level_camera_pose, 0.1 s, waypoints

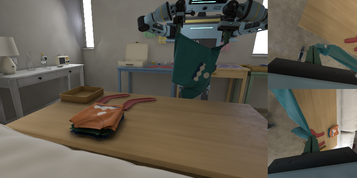R 309 -91 1109, -14 88 -45, -27 -47 -84, 2. L 592 -28 1016, -7 98 -19, -100 -6 7, 2. Base. Camera 354, 0 27 96, 100 0 0
R577477527486588455473453416002 L648493504493598481400494507002 B500500500

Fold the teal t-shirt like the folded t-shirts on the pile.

R579474527485586452474450418003 L648497504493599485404498528002 B501500500
